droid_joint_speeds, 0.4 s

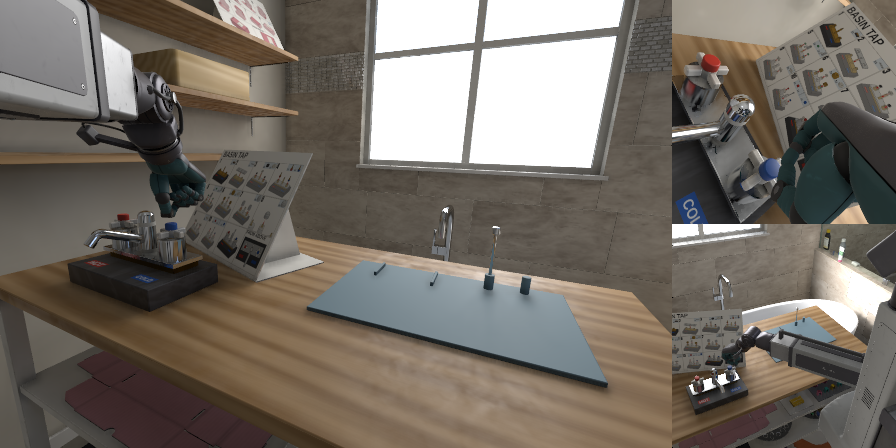R joints -41 89 63 -4 -52 8, 543 433 136, 0 1 -100, 83 56 0, 0, tips 17 42 101, 20 52 100, 7 32 68, -8 29 62, -17 31 54. Torso joints 705. Base. Camera 201 -141 273, 83 52 -22, 54 -84 3

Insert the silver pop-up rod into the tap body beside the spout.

[0.31, 0.11, -0.008, -0.01, -0.11, -0.10, 0.85, -0.005, -0.056, 0.019, -0.011, 0.060, 0.023, -0.003, 0.009, 0.034, -0.002, 0.001, 0.025, -0.003, 0.002, 0.038, 0.000, 0.000, 0.000, 0.000]
